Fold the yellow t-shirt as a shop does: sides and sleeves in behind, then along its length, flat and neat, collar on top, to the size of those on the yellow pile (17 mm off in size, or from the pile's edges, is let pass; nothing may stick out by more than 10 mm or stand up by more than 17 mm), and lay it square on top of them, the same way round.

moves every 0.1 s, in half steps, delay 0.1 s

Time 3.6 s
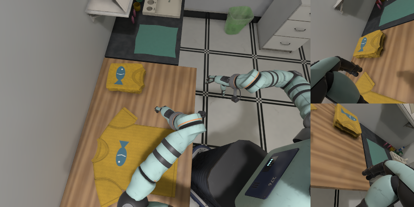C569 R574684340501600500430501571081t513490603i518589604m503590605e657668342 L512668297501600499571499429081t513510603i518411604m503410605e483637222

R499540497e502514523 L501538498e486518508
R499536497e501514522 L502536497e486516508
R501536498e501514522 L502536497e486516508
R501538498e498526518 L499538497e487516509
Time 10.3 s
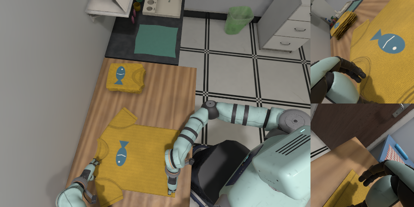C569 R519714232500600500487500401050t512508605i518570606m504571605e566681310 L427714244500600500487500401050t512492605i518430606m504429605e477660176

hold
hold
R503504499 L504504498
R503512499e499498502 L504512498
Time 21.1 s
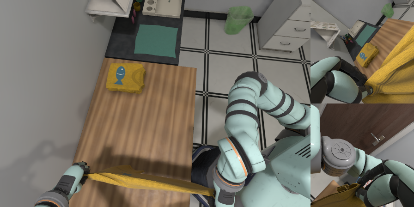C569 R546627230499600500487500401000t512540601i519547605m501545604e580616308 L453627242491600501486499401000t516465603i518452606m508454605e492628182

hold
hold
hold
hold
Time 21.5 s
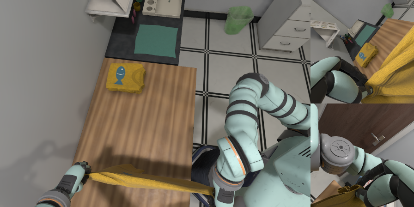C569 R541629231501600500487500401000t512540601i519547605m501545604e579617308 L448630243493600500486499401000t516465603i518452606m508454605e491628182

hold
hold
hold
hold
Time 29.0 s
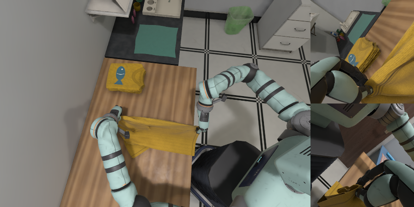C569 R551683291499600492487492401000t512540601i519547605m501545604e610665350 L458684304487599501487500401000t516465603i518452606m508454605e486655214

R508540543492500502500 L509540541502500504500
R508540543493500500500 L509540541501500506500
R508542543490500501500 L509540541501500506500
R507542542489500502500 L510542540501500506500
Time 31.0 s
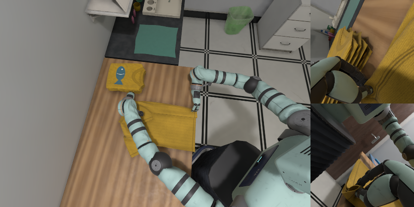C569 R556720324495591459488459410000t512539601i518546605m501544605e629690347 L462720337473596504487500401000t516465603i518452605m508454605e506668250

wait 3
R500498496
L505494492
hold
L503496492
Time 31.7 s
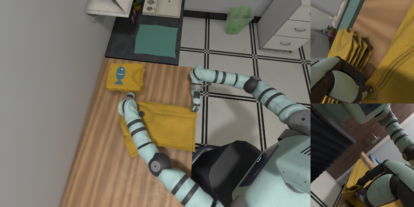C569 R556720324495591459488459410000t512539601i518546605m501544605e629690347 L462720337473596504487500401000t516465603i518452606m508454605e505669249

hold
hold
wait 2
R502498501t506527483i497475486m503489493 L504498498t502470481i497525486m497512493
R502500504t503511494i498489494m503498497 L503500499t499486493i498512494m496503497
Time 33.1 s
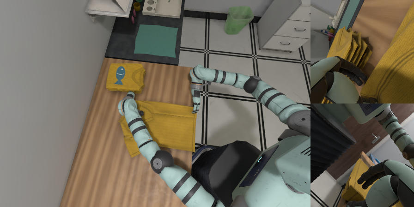C569 R556720326495591459488459410035t513515604i518563605m503563605e628690347 L462721338473596504487500401036t513485604i518436605m504437605e507668252

R503486507t500500501 L504484505i500501500
R504482509t500501500 L508480505e543466548
R501476510 L512476503e514482519
R500470507 L513470501e490496494
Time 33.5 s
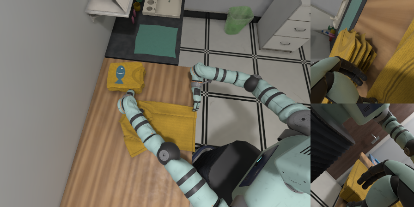C569 R556718328495591459488459410035t513515605i518563605m503563605e628688348 L463718341473596504487500401034t513484604i518437605m504437605e514663259

R498462499t500501500 L510464495e471502475
R495456492 L507454488
R494454487 L508450479
R494458484 L509452478
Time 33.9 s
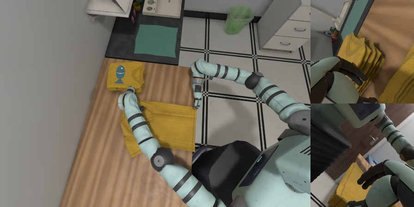C569 R555710328495591460488459410034t513516604i518563605m503563605e628684350 L464710341472596504487500401034t513484604i518437605m504437605e507662254

R496474488 L508470484
L505488492
hold
hold
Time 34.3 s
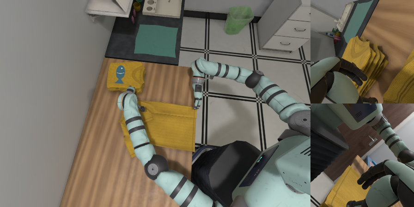C569 R554705327495591459488459410034t513516604i518563605m503563605e627682351 L465705338473596504487500401034t513484604i518437605m504437605e502662247

hold
R502496497
R500494493t500497500i500503500m500503500 L502492489t500503500i500497500m500497500
R498492485503500499500 L502488478499500497500
R495488473507500500500 L504482464
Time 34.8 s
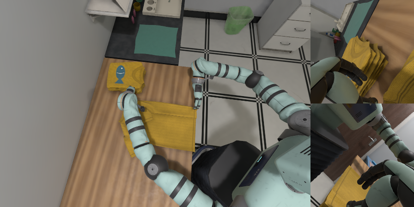C569 R554705326495591459488459410035t513516604i518563605m503563605e627682351 L465705338473596504487500401035t513484604i518437605m504437605e501662247

R492484464510500499500 L504476453499500494500
R490482456510500499500 L501472442498500492500
R489484450510500499500 L502472433499500490500
R489484446513500499500 L504476429499502490500
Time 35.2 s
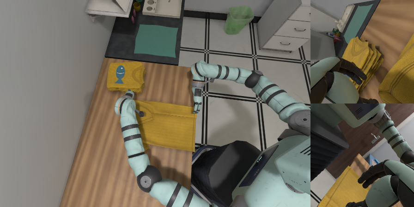C569 R553703319495594465488465407040t513514604i518565605m503566605e626682351 L465701329476597503487500401040t513487604i518435605m504434605e494662236

R489486446513500499500 L504478427499502490500
R489490446513500499500 L504482427499500490500
R492492445513500499500 L505490428499500490500
R495494445513500499500 L507496429498500489500e487494438
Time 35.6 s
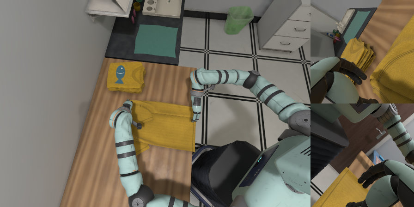C569 R549701307497597476487476404040t513513604i518565605m503566605e620681349 L465697311484599503487500401040t513487604i518435605m504434605e487662216

R496496446510500499500 L507498429498500492500
R496500446510500499500 L509502430498500492500
R496502446511500498500 L510506428498500492500
R497506448510500499500 L510508428498500492500
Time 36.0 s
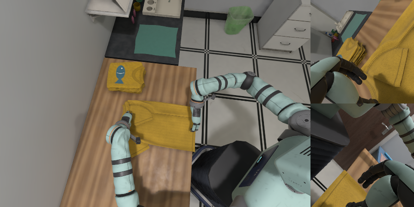C569 R548701296498599484487484402040t513513604i518565605m503566605e616680348 L467697298489599502487500401040t513487604i518435605m504434605e486660204

R498510447512500500500 L512512429499500490500
R498512447512500500500 L513516430499500490500
R496514450510500499500 L512520432498500492500
R497514456508500498500 L511520441497500493500
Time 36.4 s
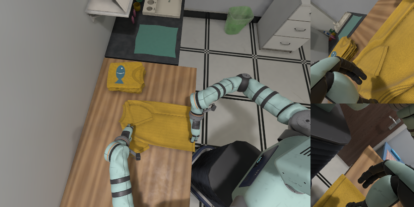C569 R547704284499600494487494401040t513513604i518565605m503566605e607680344 L469701280496600501487500401040t513487604i518435605m504434605e487660185

R500514462507500500500 L512518451499500494500
R500512469506500502500 L510514461499500494500
R501508479504500500500 L509510470
R501502487503500499500 L506506483
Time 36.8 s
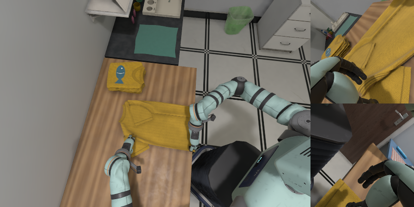C569 R546707276500600499487499401040t513513604i518565605m503566605e603681340 L471706270499600500487500401040t513487604i518435605m504434605e489659177

L504502493
hold
hold
hold
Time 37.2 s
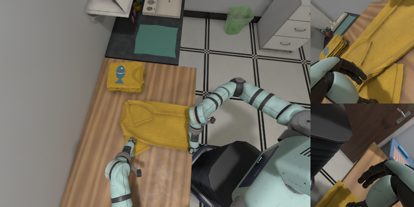C569 R545708275500600500487500401040t513513604i518565605m503566605e602681340 L471707268500600500487500401040t513487604i518435605m504434605e489659176

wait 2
R503498502 L502496504
hold
R504498500
hold
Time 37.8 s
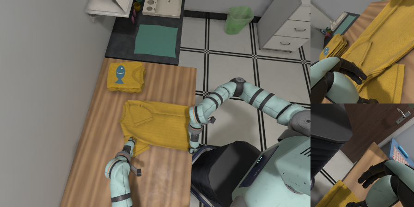C569 R546708275500600500487500401040t513513604i518565605m503566605e603681340 L471707269500600500487500401040t513487604i518435605m504434605e489659177

hold
R503504495t500502500i500499500m500499500 L502504497t500498500i500502500m500501500
R504510490t500504500i500498500 L503514495t500496500
R505516489t501515497i500491499m500495499e500522488 L504518493t501486498i500508499m500504499
R505520489t500502500i500497500m500496500 L504520493t500499500i500501500m500501500
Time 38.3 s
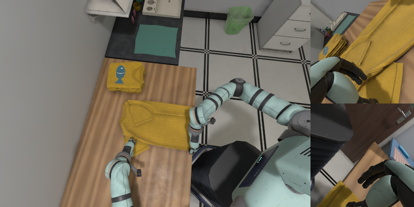C569 R546709274500600500487500401038t513515604i518565605m503565605e603682340 L471708268500600500487500401038t513485604i518436605m504435605e489660176

R504520490t501511498i500493499m500496499 L502522494t501489498i500507499m500504499
R503520492t499495502i500502501m500499501 L502524494t499505501i500498501m500501501
R503520492t499495501 L503522495
R503520495 L504520498
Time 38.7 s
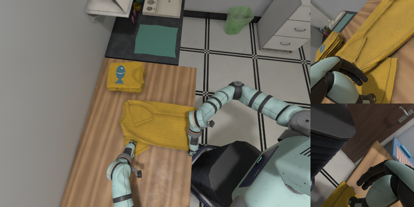C569 R546715272500600500487500401026t513522604i518559605m503561605e603687337 L471715267500600500487500401027t513479604i518440605m504438605e490663175

R504520498i500501500 L503518499500500500500i500499500
R503518499t500499500 L503518499t500501500
R502514501 L503516499
R503512499 L503512499
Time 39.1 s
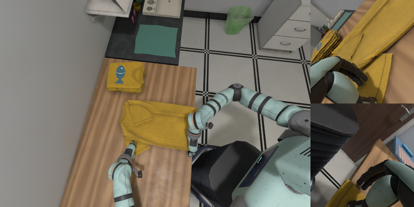C569 R546719271500600500487500401032t512517605i518561605m503561605e604689336 L471719267500600500487500401033t512483605i518438605m504438606e490665176

R503510499 L503510499
R503508499 L503508499
R502506501 L503504499
R502504501 L503504499
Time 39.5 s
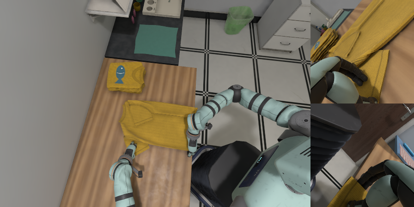C569 R546722271500600500487500401032t512517605i518561605m503561605e605691335 L471722267500600500487500401033t512483604i518438605m504438605e490666176

hold
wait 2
Rt501501500i500499500m500498500 Lt501499500i500501500m500501500
Rt500505500i500495500m500495500 Lt500495500i500505500m500505500
Rm500495500
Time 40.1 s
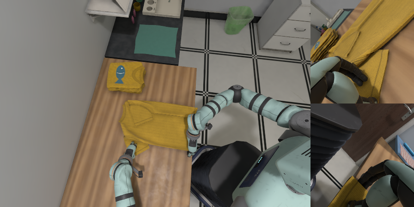C569 R546722271500600500487500401031t512517604i518561605m503561605e605691335 L471722267500600500487500401032t512483604i518438605m504438605e490667176

Ri500495500m500494500 Li500505500m500505500
Rt500505500i500494500m500494500 Lt500495500i500505500m500505500
Rt500506500m500494500 Li500505500m500505500
Ri500494500m500494500 Lt501495500i500505500m500505500
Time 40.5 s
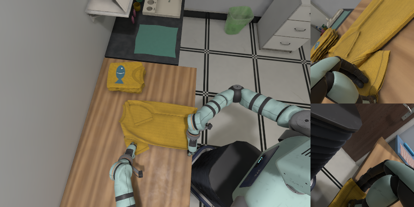C569 R546722271500600501487501401023t512519605i518555606m503554606e605691335 L471722267500600500487500401024t512480605i518443605m504443605e490667176

Rt501507500i500494500m500494500 Lt501495500i500506500m500505500
Rt501501500i500494500m500494500 Lt501495500i500506500m500505500
Ri500494499m500494499 Lt500494500i500506500m500505500
Ri500493499m500494499 Lt500494500i500506500m500505500
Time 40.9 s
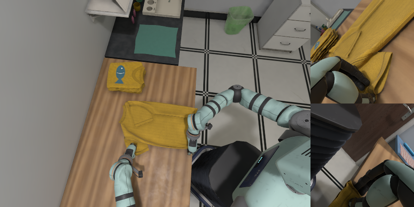C569 R546722271500600501487501401014t512522605i518549606m503548606e605691335 L471722267500600500487500401014t512476605i518450606m504449605e490667176

Rm500494499 Lt500494500i500506500m500505500
Ri500496500m500495500 Lt500493500i500507499m500505500
Ri500496499m500495500 L502504501t500493499i500507498m500505499
Ri500496499 Lt500492499i500506498m500506500
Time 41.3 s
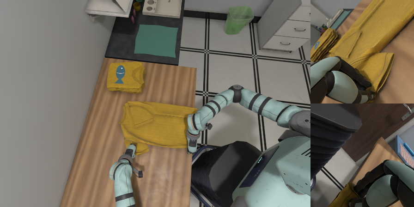C569 R546722271500600501487501401008t512521605i518543605m503541605e605691335 L471722266500600500487500401003t512471605i518456606m504455606e490667176

Rt501514497i499494498m501497498 Lt500498499m500505500
Rt503530489i498485493m501492495 Lm500505500
Rt506542478i497477485m501488491 Lt502484495i498508497m500504497
Rt506540477i497476484m501487491 Lt504469486i497517492m501508494
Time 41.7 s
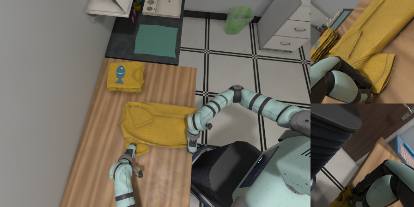C569 R546722271500600500487500401000t512526604i517538604m504538605e605691335 L471722267500600500487500401000t512471605i518459605m504460606e490667176

Lt507457474i496525484m501512491
Rt506540477m501486492 Lt507457473i497526483
Ri496475483
Rt506540477m502486491 Lm500514491
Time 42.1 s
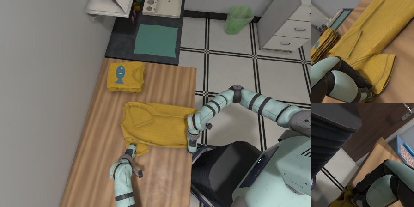C569 R546723271500600500487500401000t512527604i518539604m504538605e605691335 L471722267500600500487500401000t512468605i518460605m504459605e490667176

hold
hold
R502498501t506541476i495474482 L502496501
R502496501497500501500 L502488501
R503494502494500501500 L503480502499500502500
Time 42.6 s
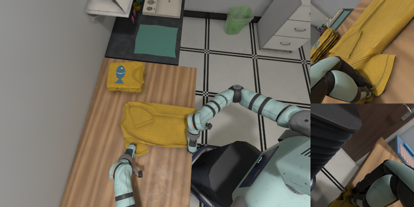C569 R546722271500600500487500401000t512527604i518539604m503538605e605691335 L471722267500600500487500401000t512466605i518459605m504458605e490667176

R503490502493500500500t506541476 L505472503498500503500
R503488502493500500500 L504466505496500502500
R503488502493500500500 L504464509
R505488503492500502500 L503464514498500503500
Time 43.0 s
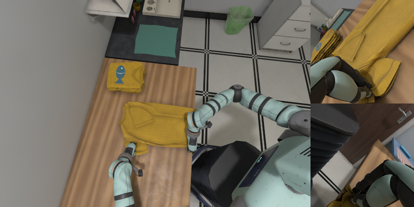C569 R546721272500600495487495401000t512527604i518539604m503538605e606692336 L471716268499600498487498401000t511466605i518459605m504458605e490664177

R504486505492500502500 L504464517498500503500
R503486507492500502500 L505464522496500502500
R504488509492500502500 L506464525496500502500
R504488509493500500500 L506466528496500502500
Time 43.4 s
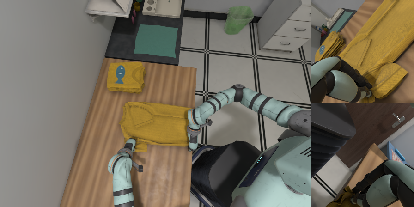C569 R546718273498599489487489401000t512527604i518539604m503538605e608692337 L472709272497600495487495401000t511466605i518459605m504458605e488661180

R504488509493500500500 L505470529496500502500
R504490509492500502500 L505472534497500505500
R504492509492500502500t507541476 L505476534497500505500
R504492509493500500500 L507480530
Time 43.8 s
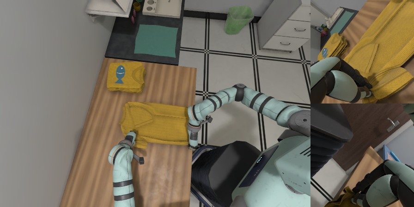C569 R547716275498598483487483402000t512527604i518539604m503538605e610693338 L472703279494600493487492401000t511466605i518460605m504458605e487659187

R504492509493500500500 L506484528499500502500
R503494507494500501500 L506488525498500503500
R504496505 L504490519
R502496504497500501500 L504492509
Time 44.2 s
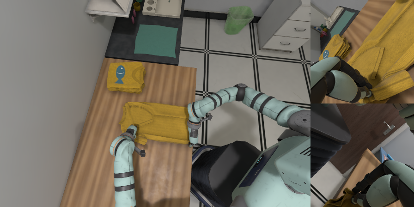C569 R547715276497598478487478403000t512528604i518539604m503538605e612694338 L473701285493599491487490401000t511466605i518460605m504458605e486659194

hold
hold
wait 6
L502498501498500499500
hold
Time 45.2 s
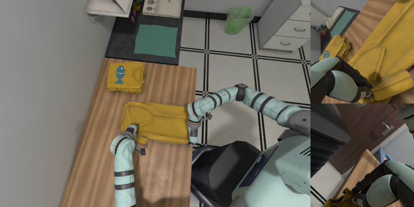C569 R547715277497597477487477403000t512528604i518539604m503538605e612694338 L473700285492599491487490401000t511466605i518460605m504458605e486659195

L504496500
hold
L503496499
hold
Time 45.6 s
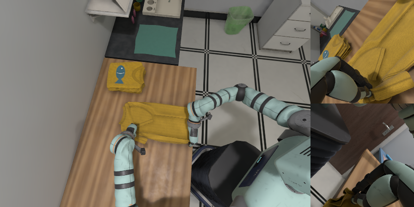C569 R547715277497597477487477403000t512528604i518539604m503538605e612694338 L473700285493599490487490401000t511466604i518460605m504458605e486659195

hold
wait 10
R505494503497500501500 L501488503
R506492506494500501500 L500480504499500502500
R506490509492500502500 L499474509
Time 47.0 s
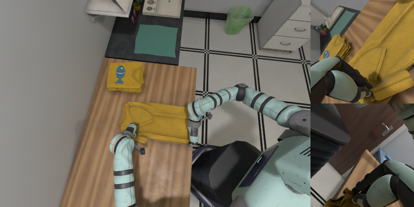C569 R547715277497597476488476404000t511528604i518539604m503538605e613694339 L473699286493599490487490401000t511466604i518460605m504458605e485658196

R506488513490502501500 L499470513
R506488513490502501500 L499472516499502502500
R506492513489500502500 L501476517
R506494513487500501500 L503480521498500503500
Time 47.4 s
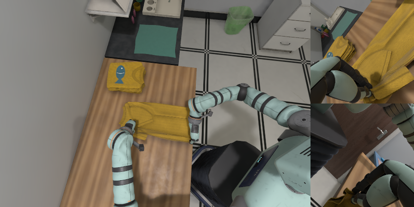C569 R548713279496595469487468406000t511528604i518539604m503538605e616695339 L472694289492599490486488402000t511466604i518460605m504458605e485656199

R506494513487500501500 L503482525496500502500
R505496515489500502500 L503486528496500502500
R503496514490500501500 L503490528498500503500
R504496509491500499500 L504492524
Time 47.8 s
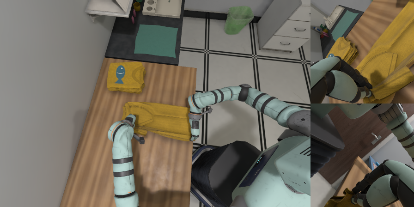C569 R548712283495591459488459410000t511528604i518538604m503538605e619697339 L472691295490599487487486402000t511466604i518460605m504458605e485655208

R504498505494500501500 L504494517499500502500
R503498502 L504494509
Ri495474483
hold
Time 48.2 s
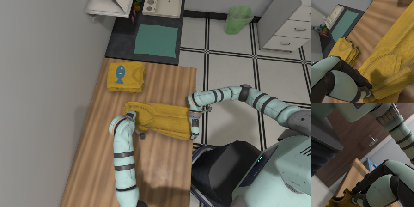C569 R548712283494590457488457411000t511528604i518538604m503538605e620698339 L472690298490599486487485402000t511466604i518460605m504458605e486654210

hold
hold
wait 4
R502498501 L505502508499500502500
R502498504497500501500 L506506516496500502500
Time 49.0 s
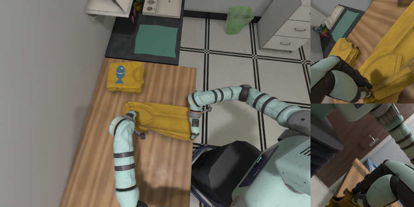C569 R548712283494590457488457411000t511528604i518538604m503538605e620698339 L472691298489598486487485402000t511466604i518460605m504458605e486654210

R503500507 L510512525496500502500
R503502507496500500500 L510518532495500504500
R503502507494500501500 L511524535495500504500
R505504508494500501500 L513526536495502504500
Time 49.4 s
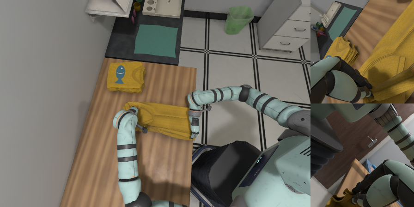C569 R548713285494589455488454412000t511528604i518538604m503538605e621698339 L474695304487598483487481403000t511466604i518460605m504458605e487655217

R505506508 L514528535494502506500
R503506507496500500500 L513530532494500506500
R503506507494500501500 L512534529494500506500
R503506507496500502500 L512536526492502505500
